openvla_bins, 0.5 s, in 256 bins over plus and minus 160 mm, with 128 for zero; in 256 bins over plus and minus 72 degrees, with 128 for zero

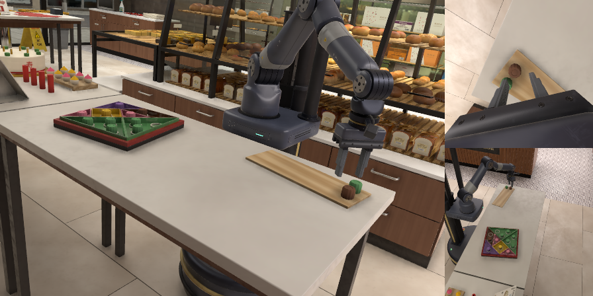R 320 59 966, -12 92 37, -98 -5 -20, 46. Base. Camera 1269, 11 -93 -36

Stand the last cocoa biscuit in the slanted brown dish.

134 135 126 128 129 128 106 128 128 128
